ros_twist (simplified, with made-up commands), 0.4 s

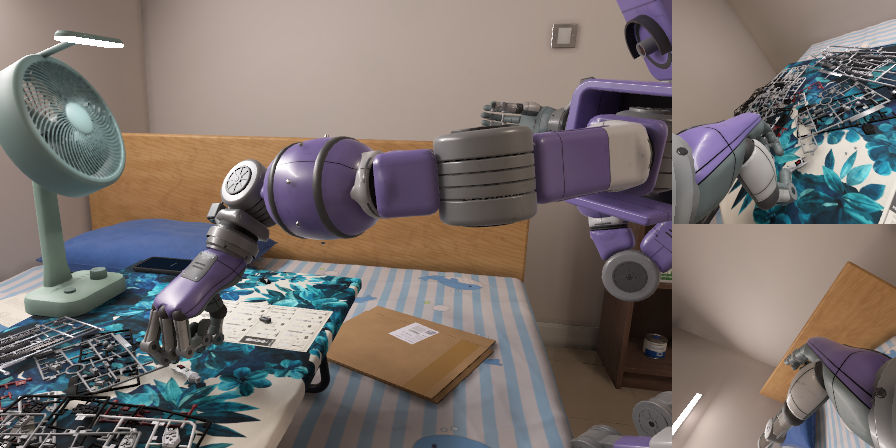R 563 -13 537, 66 74 16, 75 -65 -12, 96, tips 15 -12 123, 21 106 124, 4 106 125, -13 107 122. L 331 740 245, 0 0 -100, 31 -95 0, 11, tips 17 -28 106, 18 -66 108, 6 -43 74, -10 -40 66. Camera -267 903 563, 82 -51 -24, -53 -85 1

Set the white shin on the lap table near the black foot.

right_twist: {linear: {x: 0.000, y: 0.000, z: 0.000}, angular: {x: 0.00, y: 0.00, z: 0.00}}
right_gripper: {position: 0.096}
right_thumb: {thumb_x: 0.000, thumb_y: 0.000, thumb_z: 0.000}
right_index: {index_x: 0.000, index_y: 0.000, index_z: 0.000}
right_middle: {middle_x: 0.000, middle_y: 0.000, middle_z: 0.000}
right_ring: {ring_x: 0.000, ring_y: 0.000, ring_z: 0.000}
left_twist: {linear: {x: -0.001, y: 0.000, z: -0.045}, angular: {x: 0.00, y: 0.00, z: 0.00}}
left_gripper: {position: 0.011}
left_thumb: {thumb_x: 0.000, thumb_y: 0.000, thumb_z: 0.000}
left_index: {index_x: 0.000, index_y: 0.000, index_z: 0.000}
left_middle: {middle_x: 0.000, middle_y: 0.000, middle_z: 0.000}
left_ring: {ring_x: 0.000, ring_y: 0.000, ring_z: 0.000}
